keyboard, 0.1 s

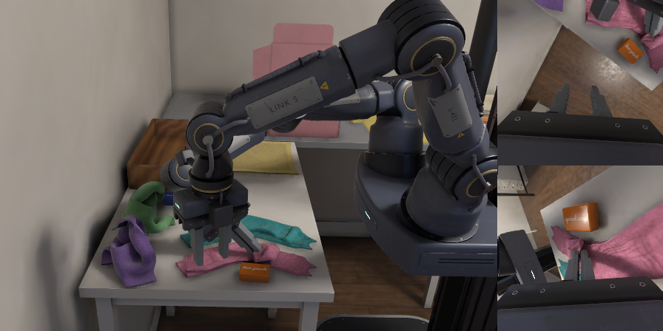R 29 572 813, 70 71 -12, -70 71 12, 3. L -48 460 634, 0 100 0, 87 0 49, 35. Base. Camera 1371, 1 42 91, 100 -3 0

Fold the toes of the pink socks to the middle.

R> d1 z9
